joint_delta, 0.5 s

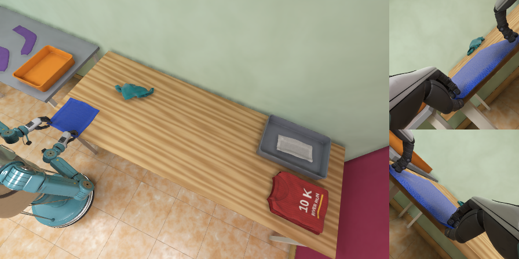R joints 25 40 -63 142 -31 -78 65, 422 -110 11, 49 8 -87, 86 13 50, 10, tips 16 32 124, 21 55 126, 4 58 125. L joints 51 41 -91 141 -30 -94 84, 419 104 11, 50 -5 -86, -86 9 -50, 13, tips 16 -31 124, 21 -58 126, 4 -59 126. Torso joints 211. Base. Camera 232 -999 1296, 43 12 -90, 42 -90 8

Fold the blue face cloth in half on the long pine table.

R502500502497504503500490t499508500i499494500m500491500 L502500503498505503500487t500496500i500508499m500511500 B500500500
